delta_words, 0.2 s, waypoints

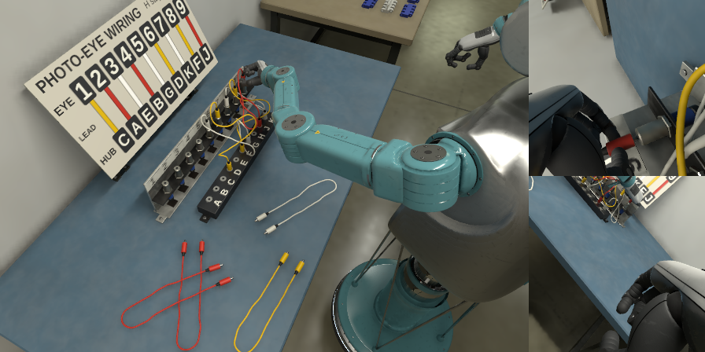R 599 716 943, 0 100 0, -97 0 25, 14, tips 17 26 106, 17 67 108, 6 44 74. L -84 783 983, -87 45 18, -19 4 -98, 1, tips 17 -35 106, 19 -57 108, 6 -45 63. Base. Camera 909, 0 80 60, 100 0 0

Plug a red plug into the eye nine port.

R right 0 close 1t500500500i500499500m500500499 L down 9 near 2 tipaway 0 close 1t503480488i505520486m500501501 B500500500
